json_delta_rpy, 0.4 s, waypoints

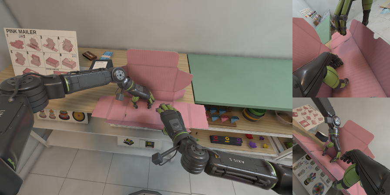R 421 -16 73, 54 24 -81, 74 32 59, 76, tips 14 -1 124, 21 90 125, 4 91 125, -13 91 122, -28 93 108. L 529 79 17, 0 -1 -100, -17 99 -1, 48, tips 16 -15 124, 21 -78 125, 4 -78 125, -12 -79 122, -28 -81 109. Base. Head 7 48. Camera 97 9 572, 66 8 -74, 12 -99 0

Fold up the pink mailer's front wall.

{"right": {"position": {"x": 53.2, "y": 6.2, "z": 16.6}, "rotation": {"roll": -5.0, "pitch": 10.7, "yaw": -5.0}, "grip": 0.64, "thumb": {"thumb_x": 0.8, "thumb_y": 9.9, "thumb_z": 1.0}, "index": {"index_x": 0.0, "index_y": 0.1, "index_z": 0.0}, "middle": {"middle_x": 0.1, "middle_y": -0.3, "middle_z": 0.0}, "ring": {"ring_x": 0.0, "ring_y": 0.1, "ring_z": 0.0}, "little": {"little_x": 0.1, "little_y": 0.1, "little_z": -0.1}}, "left": {"position": {"x": -2.6, "y": 1.7, "z": -13.6}, "rotation": {"roll": 0.1, "pitch": 0.2, "yaw": -0.1}, "grip": 0.49, "thumb": {"thumb_x": -1.5, "thumb_y": -4.6, "thumb_z": 0.0}, "index": {"index_x": 0.1, "index_y": -5.2, "index_z": 0.5}, "middle": {"middle_x": 0.0, "middle_y": -0.3, "middle_z": 0.6}, "ring": {"ring_x": 0.0, "ring_y": -0.2, "ring_z": 0.0}, "little": {"little_x": 0.0, "little_y": 0.1, "little_z": 0.0}}, "base": {"forward": -0.1, "left": 0.0, "turn_left": 0.0}}
